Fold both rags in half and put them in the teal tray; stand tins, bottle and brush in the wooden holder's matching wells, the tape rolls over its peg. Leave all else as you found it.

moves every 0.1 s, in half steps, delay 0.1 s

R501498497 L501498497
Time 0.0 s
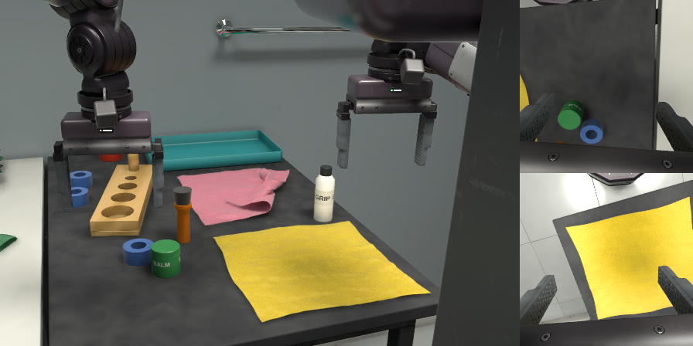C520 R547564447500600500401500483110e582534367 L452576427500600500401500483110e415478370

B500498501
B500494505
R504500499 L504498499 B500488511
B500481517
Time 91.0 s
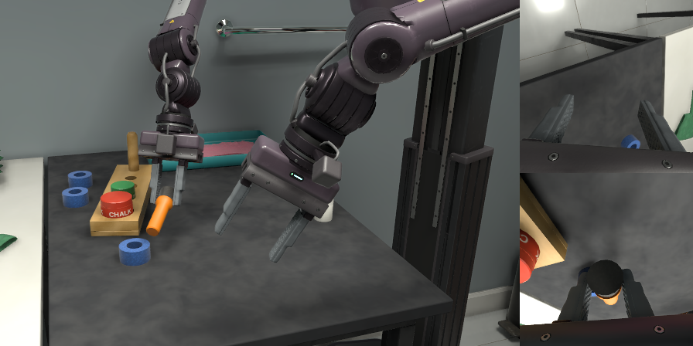C520 R459600487495591460599500488032e468498581 L498580409451587497413451495070e600486407

R481482557532460502500e484468465
R481482557533460504500e487474460
R479482558534460506500e489476461
R477482556532460508500
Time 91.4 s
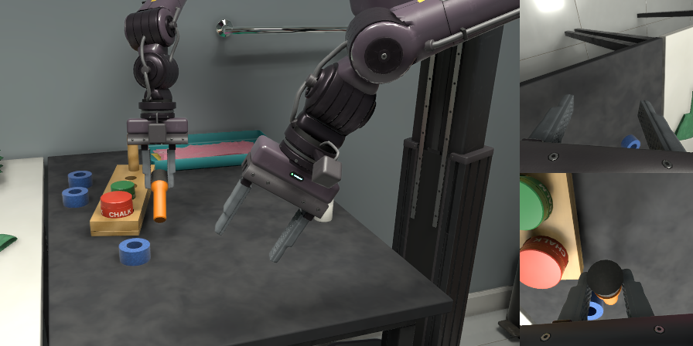C520 R454596500503598483598500518032e465491576 L498580409451587497413451495070e601486407

R477482558532458513500
R475480557530458515500
R474480555529460516500
R474478553527462518500
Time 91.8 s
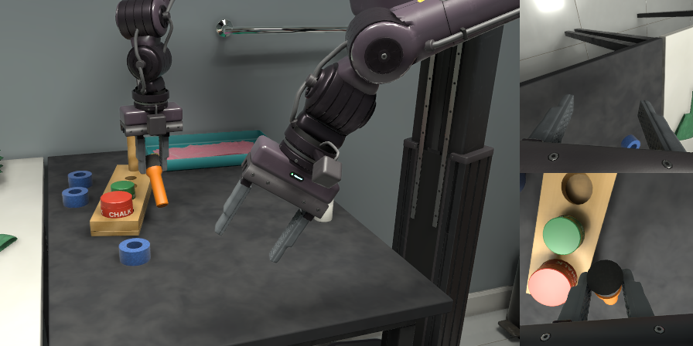C520 R448592514494599509586500551032e463485571 L498580409451587497413451495070e601486407

R474478553525460519500
R472478554524460521500
R471478552523462524500
R471476552521460525500e499482511
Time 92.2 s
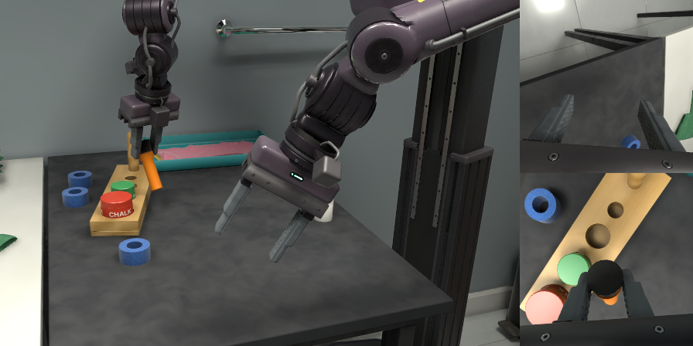C520 R442588524477595522570500572032e463483571 L498580409451587497413451495070e601486407

R470476550520460527500e499482517
R470476548516460528500e501482529
R471476546514462529500
R474478541510464528500
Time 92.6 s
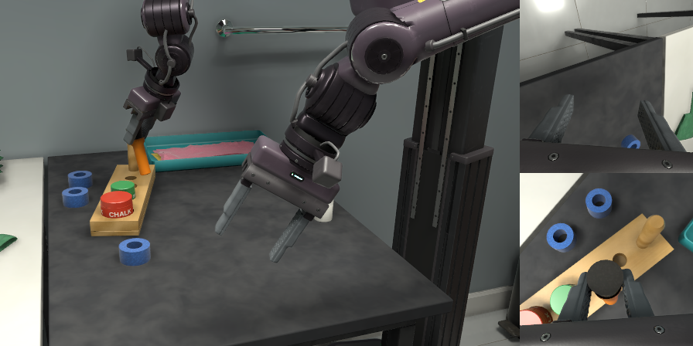C520 R434582536449583523541500591032e463478579 L498580409451587498413451495070e601486407

R478486535508468525500e515506563
R484504527506476517500e517518557
R490522520502486512500e514520535
R497532509501492508500e506522513
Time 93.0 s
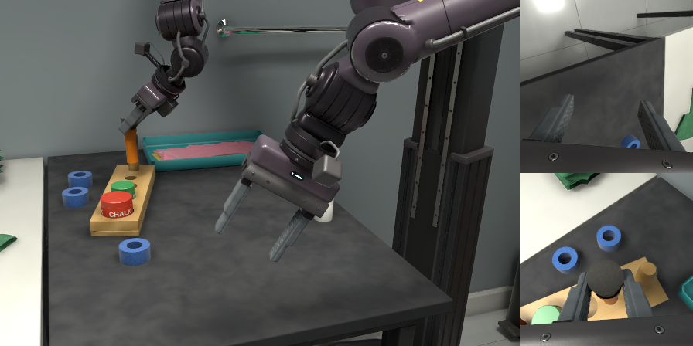C520 R430581542433573516522500597032e466479589 L498579409451587497413451495070e600486407

R501532502e502522499
R503520497e501516496
hold
hold
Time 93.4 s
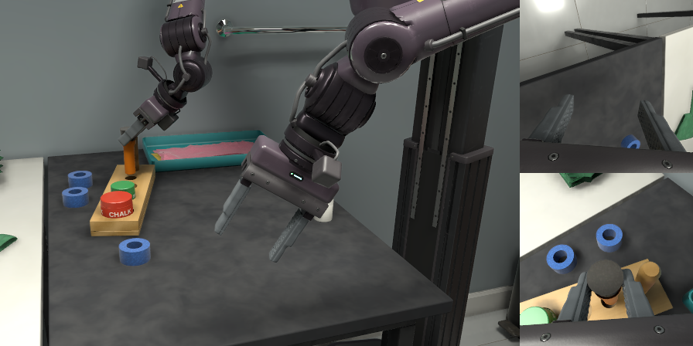C520 R429587543430570513519500598032e467483591 L498579409451587497413451495070e600486407

hold
hold
hold
R502506499
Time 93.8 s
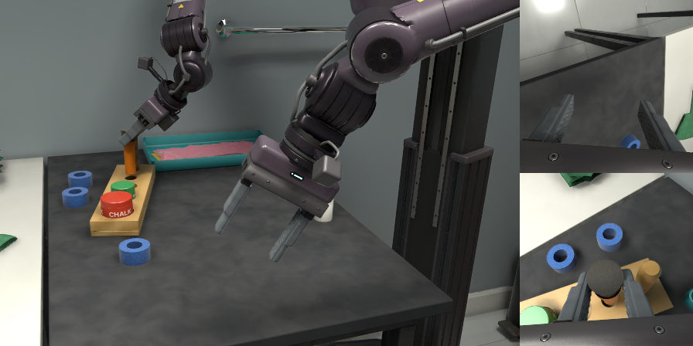C520 R429587543430570513519500598032e467483591 L498580409451587497413451495070e600486407

R503516497
R503522497
R502522499
R503524501
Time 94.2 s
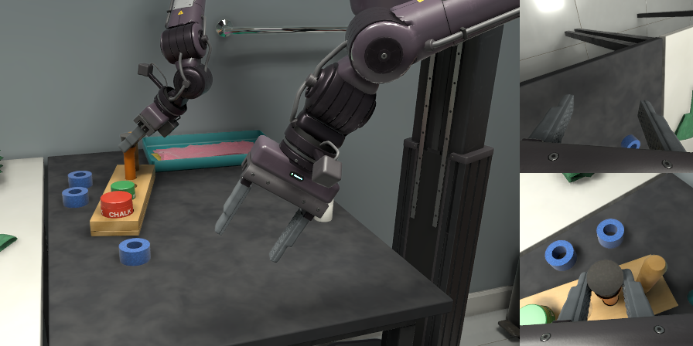C520 R429591542430570513519500598032e467485589 L498580409451587497413451495070e600486407

R503522503
hold
R502502499
hold
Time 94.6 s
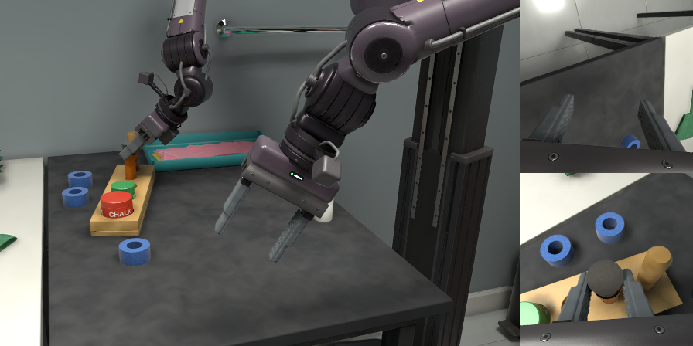C520 R429595543430570513519500598032e466486587 L498580409451587497413451495070e600486407

hold
R503500501500500500513
hold
hold
hold
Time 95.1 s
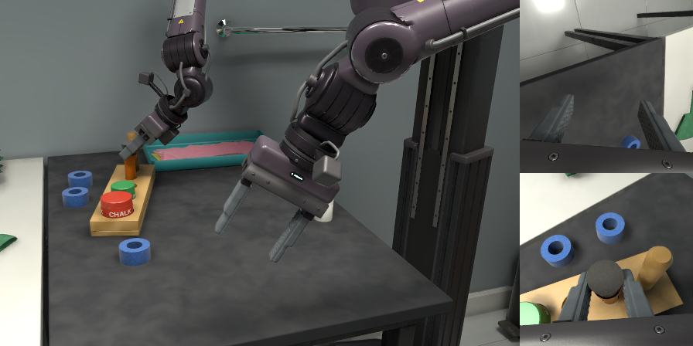C520 R429595542430570513519500598044e466487587 L498580409451587497413451495070e600486407

R503494501
R503480501
R503462501
R510442499499498498500
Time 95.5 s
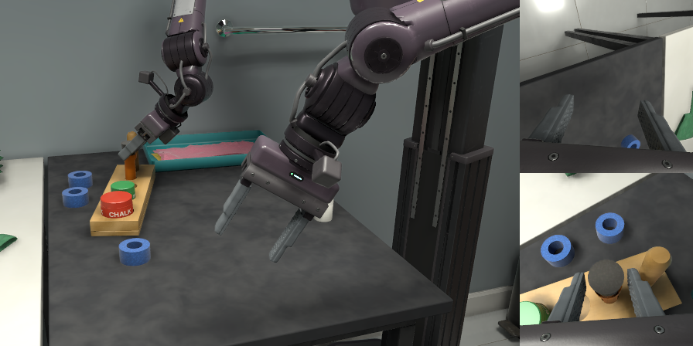C520 R429594543430570513519500598045e466486588 L498580409451587497413451495070e600486407

R523434492498494494516 L503498501
R547448484499486490500
R575472477499478484500e506480519
R593490471499474479500
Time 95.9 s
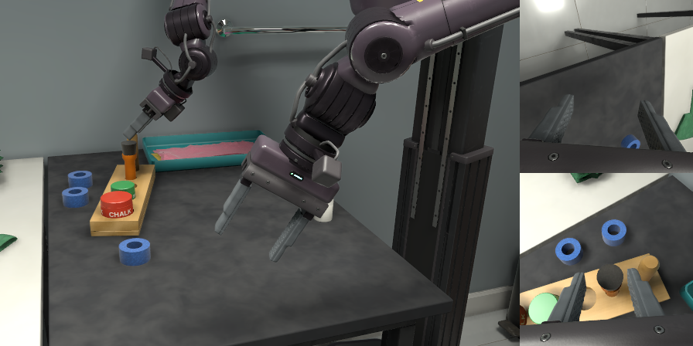C520 R437581540434575507511500599054e469480597 L498579410451587497413451495070e600486407

R602498465501470478500
R606502464501468477500
R609502465501470477500
R607502468503470478500
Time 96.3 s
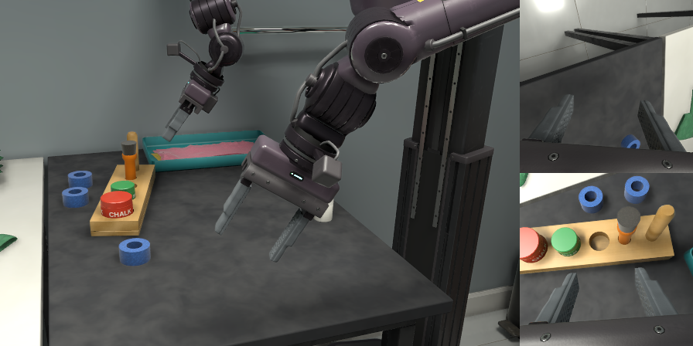C520 R456581534446584495491500600061e470479598 L498580409451587497413451495070e600486407

R607502468505468477500e483502461
R609502467507468477500
R607500468507470477500
R608500470509470478500
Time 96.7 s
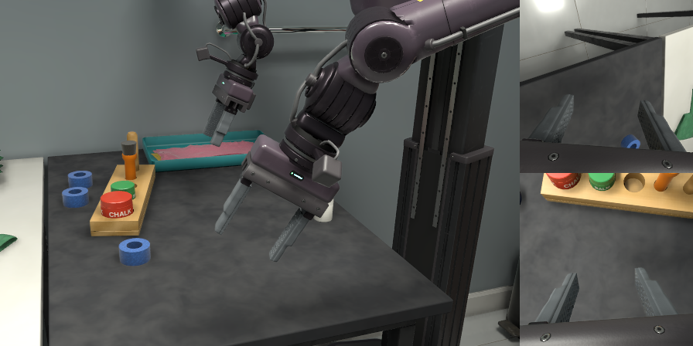C520 R480581526463592487468500595061e466481591 L498579410451587497413451495070e600486407

R609502472510470480500
R611500471512470479500e486516395
R609500472514470478500
R607498472514468480500
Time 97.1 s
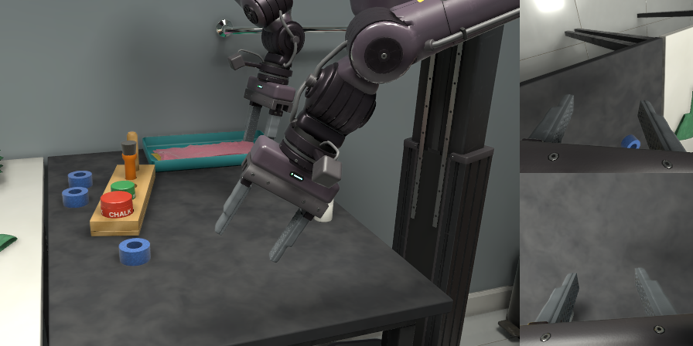C520 R506581519484598489444500583061e463486565 L498579409451587497413451495070e600486407

R606500475513470483500e515520389
R600502477514472485500e522504383
R590506478513476487500e528504396
R564514485508486491500e526514434
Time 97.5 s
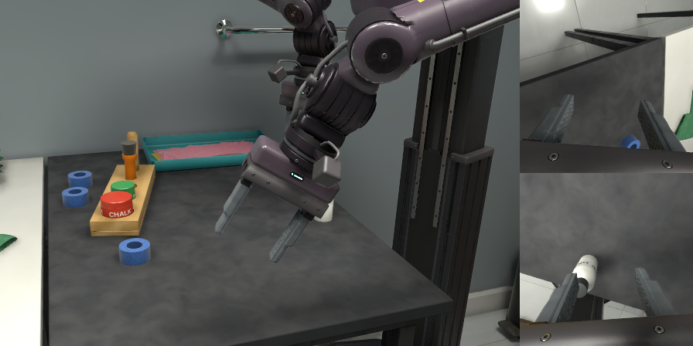C520 R528582514497600498427499568061e468488540 L498580409451587497413451495070e600486407

R542520492
R518514498
hold
hold
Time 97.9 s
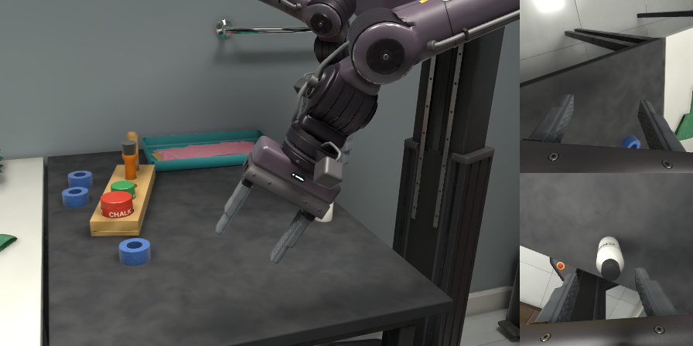C520 R536585511500600501424500566061e471492535 L498580409451587498413451495070e600486407

hold
R496512506
R492526509500498500500
R495538510
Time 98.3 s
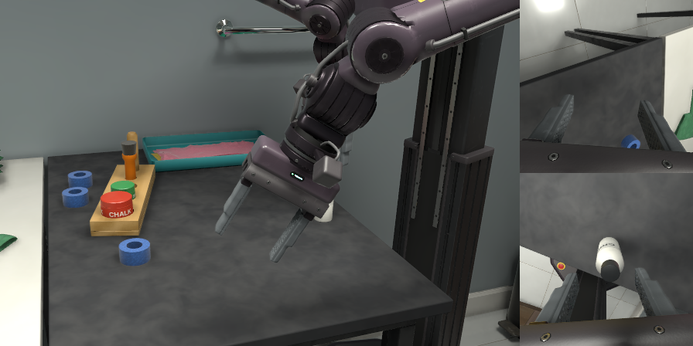C520 R536586512500600500424500566061e471492536 L498580409451587498413451495070e600486407

R498542507
R499546504
R501544502
R501540502
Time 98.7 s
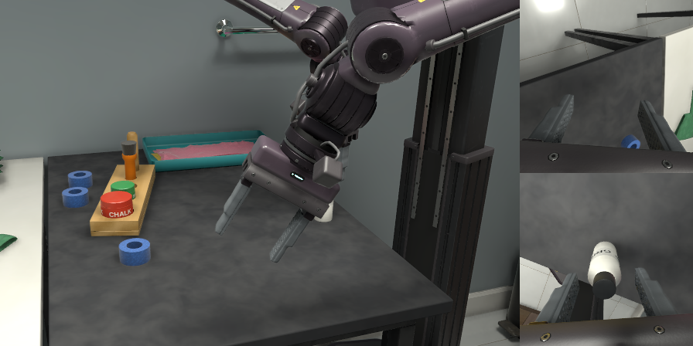C520 R535597513500600501424500565061e472498538 L498580409451587498413451495070e600486407

R501532502
R501518502
hold
hold
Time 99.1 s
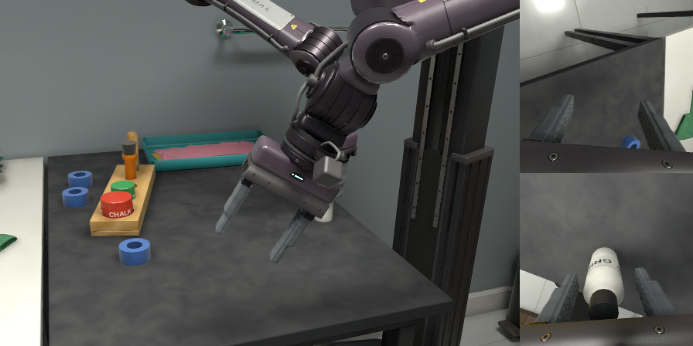C520 R535603513500600501424500565061e473501539 L498580409451587498413451495070e600486407

R501498502498500501472
hold
hold
hold
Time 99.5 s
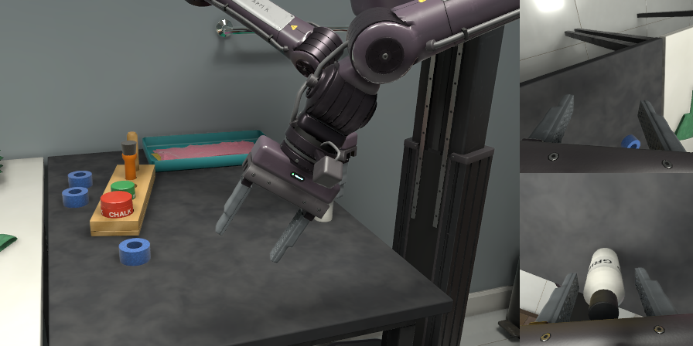C520 R535603513500600500424500565061e473501539 L498580409451587498413451495070e600486407

hold
hold
hold
hold
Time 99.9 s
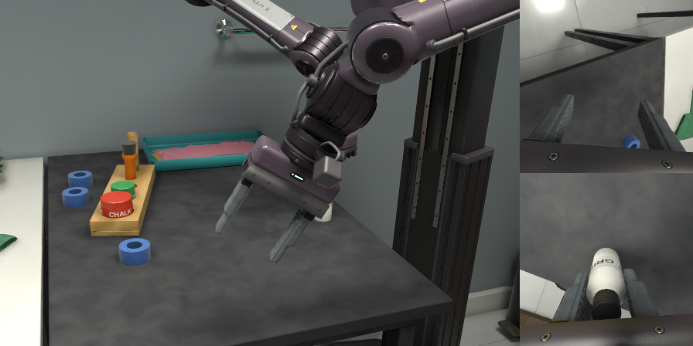C520 R535602513500600500424500565037e473501539 L498580409451587498413451495070e600486407

R499498503500500500494
R497486503
R491474505
R469476508500498500500
R443482513500496500500
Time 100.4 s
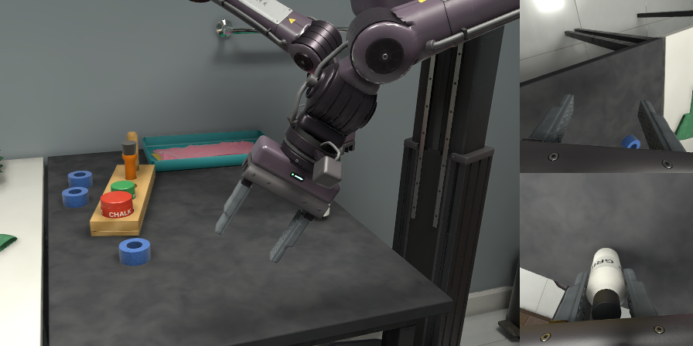C520 R533599513500600500424500565036e472499540 L498580409451587498413451495070e600486407

R419486517500494500500e467450564
R405488519500492500500e469446576
R400488521500492500500e475448582
R401486521500494500500e485462587
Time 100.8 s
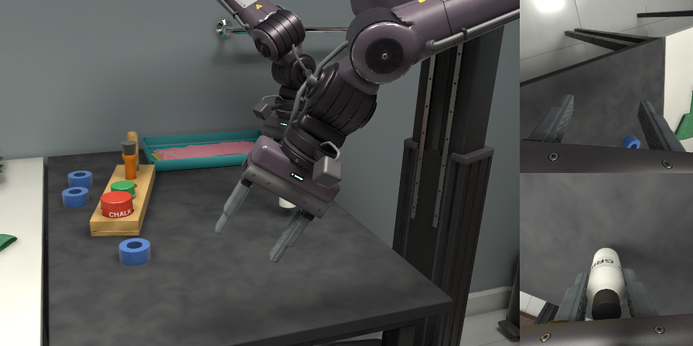C520 R514596516500600500421500561036e465489553 L498580409451587498413451495070e600486407

R401486521500494500500e497480590
R400486521501492502500e500478576
R399486519501492502500e500470561
R401486519500492500500e504472549
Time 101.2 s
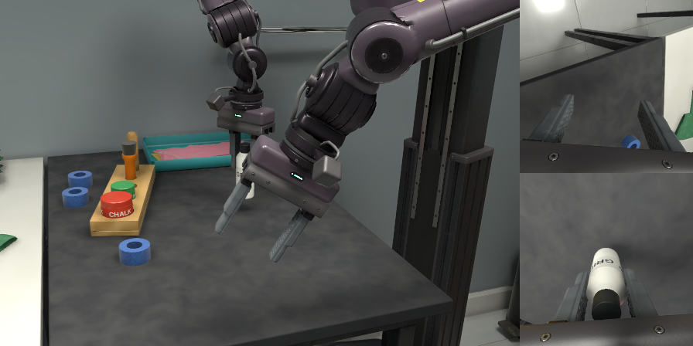C520 R492594520500600500417500556036e463482572 L498580410451587497413451495070e600486407

R401488519500492500500e506480542
R401486519501492502500e508496542
R399486519501494502500e506496532
R399486519500494500500
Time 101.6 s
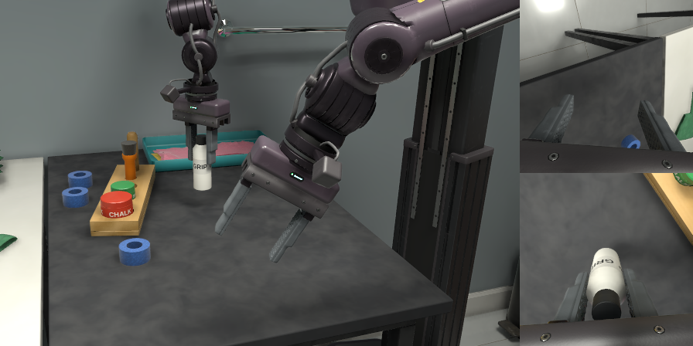C520 R470591524500600500414500552036e464478583 L498580409451587498413451495070e600486407

R400486517500492500500
R403486518501492502500
R405486517501492502500
R409486518501494502500
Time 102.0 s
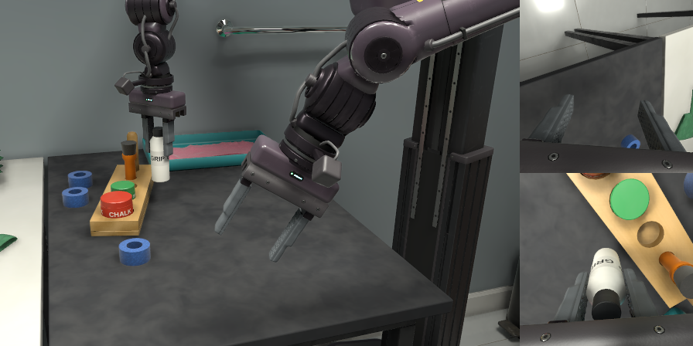C520 R447588528500600500412500547036e465476586 L498580409451587497413451495070e600486407

R427492514500496500500
R447500512498496501500
R472516505
R492526503
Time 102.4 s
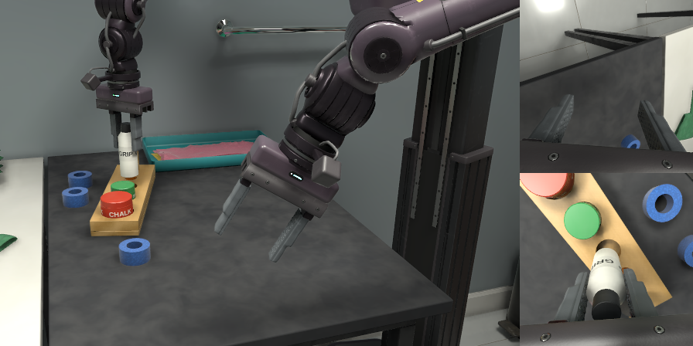C520 R432589530500600500410501543036e464477583 L498580410451587497413451495070e600486407

R501518502
hold
hold
hold
hold
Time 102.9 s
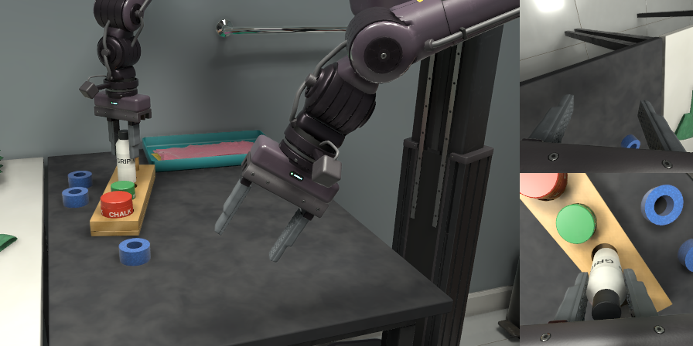C520 R431592531500600500410500543036e464478582 L498580410451587497413451495070e601486407

hold
R504496499
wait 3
R504506499
R505514496
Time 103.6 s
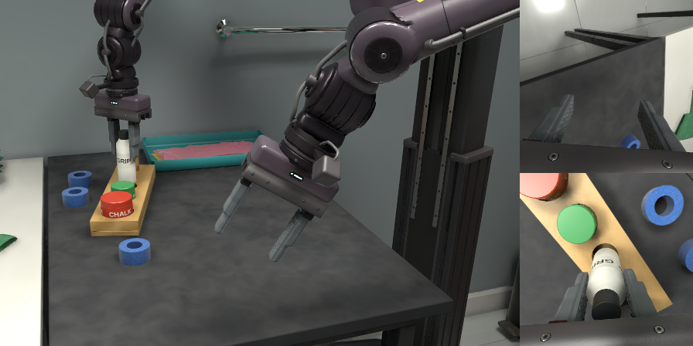C520 R431592530500600500410500543036e464478582 L498580410451587497413451495070e601486407

R503520497
R502522499
R504522501
R503520501
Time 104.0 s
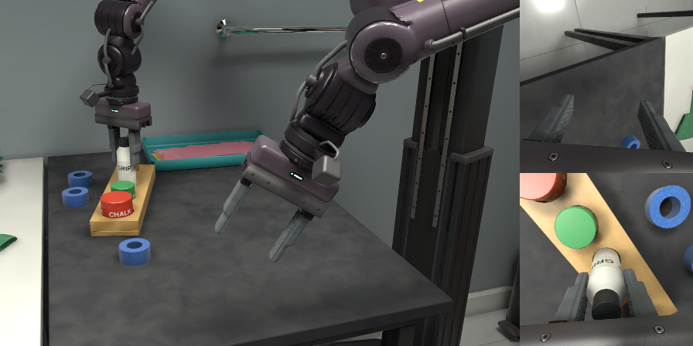C520 R432597530500600500410500543036e464481579 L498580409451587497413451495070e600486407

R503510501
R503500501
hold
hold
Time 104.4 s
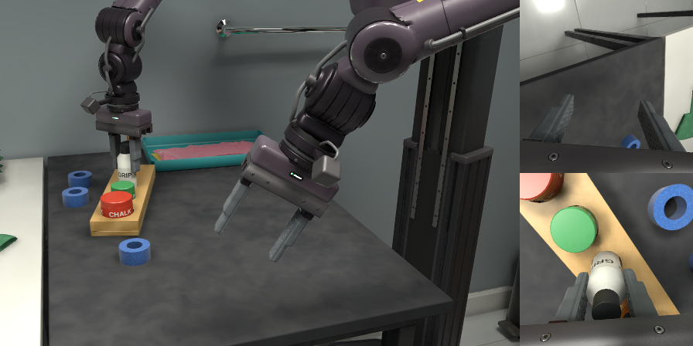C520 R432599530500600500410500543036e464482579 L498580410451587497413451495070e601486407

R503498501502500499512
hold
hold
hold
R503494501
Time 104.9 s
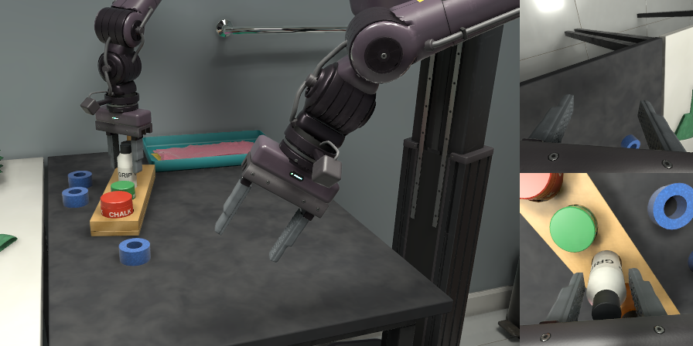C520 R432599530500600500410500544048e463482578 L498580409451587497413451495070e601486407

R503480501
R502460499
R504432494498504501500e501464515
R508418485498510501526
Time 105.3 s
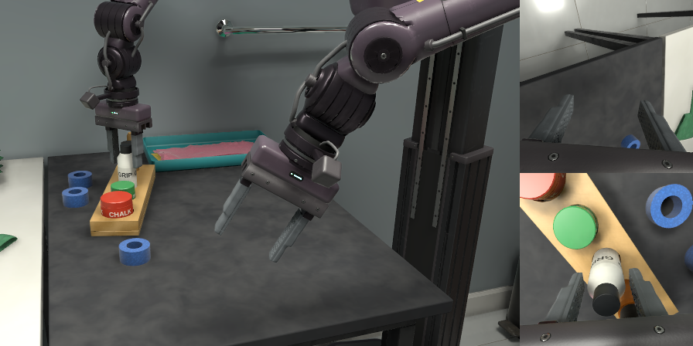C520 R432593530500600500410500544048e464477581 L498580410451587497413451495070e601486407

R513428462497526503500
R520452434495542504500
R525480411494558506500
R527500398492566509500
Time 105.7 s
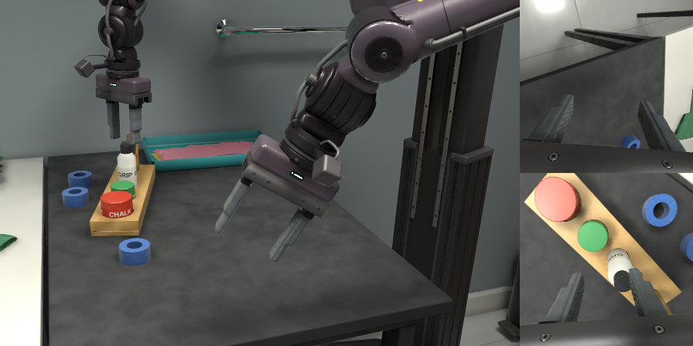C520 R434580521498600497420500560051e464474582 L498579410451587497413451495070e600486407

R530508395492570509500
R531510397494570508500
R529518404495560510500
R525526411497550509500
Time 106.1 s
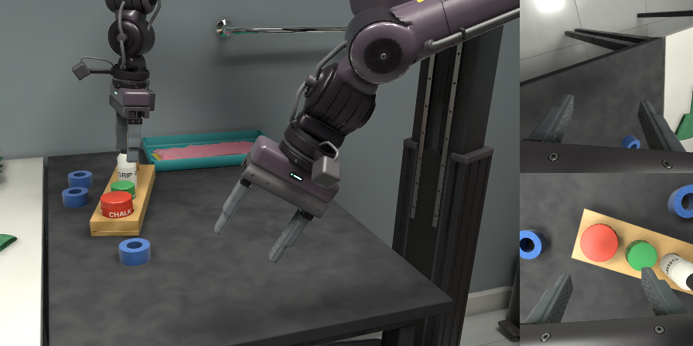C520 R440582496489599496465500594074e463481561 L498580409451587497413451495070e600486407

R522536423498538507500
R521542432499526504500
R518548441499514503500e528534421
R517550450498508501500e531532428
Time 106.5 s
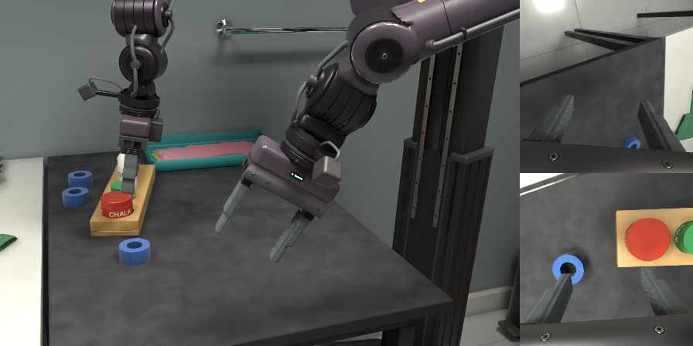C520 R445590481484599499489499599074e466487547 L498580409451587497413451495070e601486407

R515552457
R514550459
R511542465
R508532474
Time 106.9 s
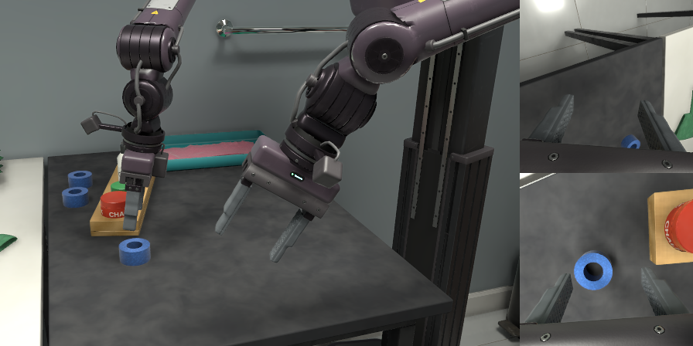C520 R448603469484599499493500600074e475496531 L498580409451587497413451495070e601486407

R506518487
hold
hold
hold
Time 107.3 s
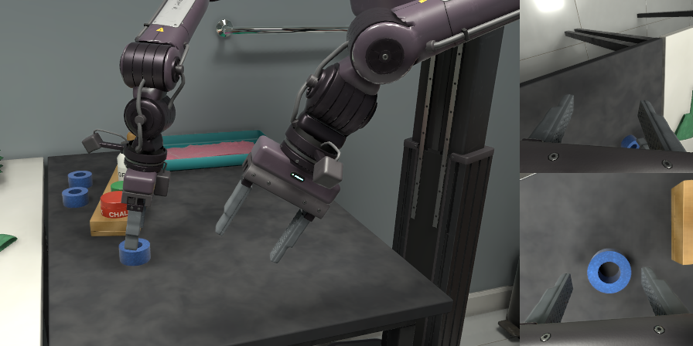C520 R449606466483599499492500600074e477498528 L498580409451587498413451495070e601486407

hold
hold
R501498504
R500500506
hold
